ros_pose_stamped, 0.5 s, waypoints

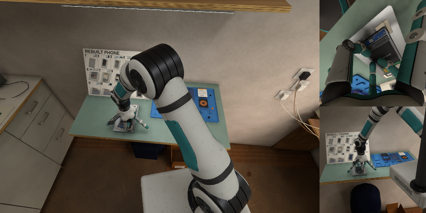R 534 267 25, 6 -2 -100, 96 -26 6, 24, tips 0 -20 133, 113 -37 129, 12 16 132, -12 16 132, -112 -36 130. Base. Camera 16 176 817, 60 -11 -79, -17 -99 0
pose: {position: {x: 0.5337, y: 0.2665, z: 0.0254}, orientation: {x: 0.793, y: 0.608, z: 0.018, w: 0.023}}
gripper: {position: 0.0242}
thumb: {thumb_x: 0.0000, thumb_y: -0.0203, thumb_z: 0.1334}
index: {index_x: 0.1127, index_y: -0.0366, index_z: 0.1293}
middle: {middle_x: 0.0122, middle_y: 0.0163, middle_z: 0.1323}
ring: {ring_x: -0.0115, ring_y: 0.0158, ring_z: 0.1322}
little: {little_x: -0.1118, little_y: -0.0361, little_z: 0.1302}
base: {forward: 0.0000, left: 0.0000, turn_left: 0.000}

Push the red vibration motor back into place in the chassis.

pose: {position: {x: 0.5128, y: 0.2732, z: 0.0236}, orientation: {x: 0.794, y: 0.608, z: -0.002, w: 0.003}}
gripper: {position: 0.0243}
thumb: {thumb_x: 0.0000, thumb_y: -0.0198, thumb_z: 0.1329}
index: {index_x: 0.1127, index_y: -0.0365, index_z: 0.1294}
middle: {middle_x: 0.0125, middle_y: 0.0165, middle_z: 0.1323}
ring: {ring_x: -0.0114, ring_y: 0.0158, ring_z: 0.1322}
little: {little_x: -0.1133, little_y: -0.0363, little_z: 0.1286}
base: {forward: 0.0002, left: 0.0000, turn_left: 0.000}
